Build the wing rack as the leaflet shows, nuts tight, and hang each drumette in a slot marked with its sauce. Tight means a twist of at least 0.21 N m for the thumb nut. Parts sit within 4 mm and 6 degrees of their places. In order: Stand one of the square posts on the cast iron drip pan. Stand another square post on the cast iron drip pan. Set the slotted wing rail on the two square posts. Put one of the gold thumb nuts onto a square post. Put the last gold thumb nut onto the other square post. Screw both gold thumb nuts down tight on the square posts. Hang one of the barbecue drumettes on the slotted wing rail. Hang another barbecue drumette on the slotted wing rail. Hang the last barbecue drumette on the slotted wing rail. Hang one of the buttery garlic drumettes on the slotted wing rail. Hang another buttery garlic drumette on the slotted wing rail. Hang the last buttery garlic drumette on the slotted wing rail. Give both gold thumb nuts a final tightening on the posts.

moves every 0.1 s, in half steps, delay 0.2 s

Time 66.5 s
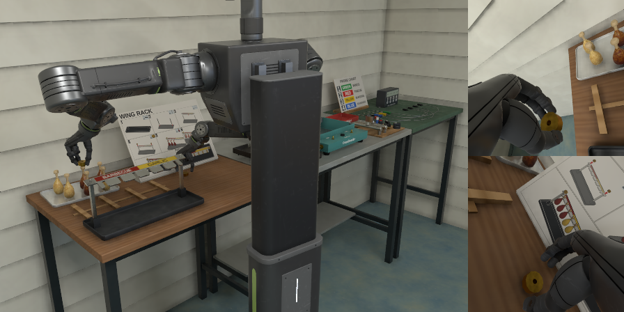C519 R446662689500600500405500530048t513509605i519570606m505568605r492534555l483533550e531602646 L378614583500600500595500468020t512479604i520447605m505446605r491464547l482465543e403543505

Rt500504500i500495500m500495500
Rt500504500i500495500m500495500
Rt500504500i500495500m500495500 Lt503479493
Rt500505500i500494500m500495500
Rt500505500i500494500m500495500
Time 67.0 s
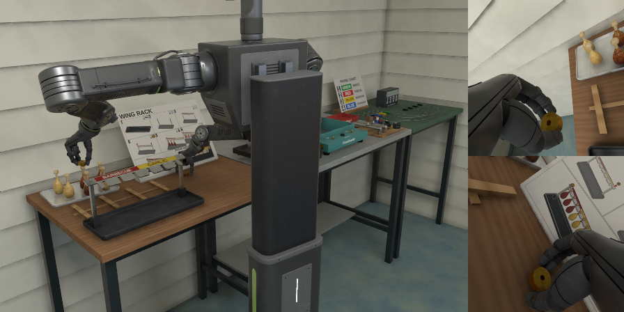C519 R446665689500600500405500530034t513514605i519562606m505560605r492534555l483533550e530602646 L378614583500600500595500468020t512479604i520447605m505446605r491464547l482465543e403543505

Rt500505500i500494500m500495500
Rt500505500i500494500m500495500
Rt499501500i500494500m500499500
Rt500505499i500497499m500498499
Rt501514496i499495497m500494497r500500498l500500499
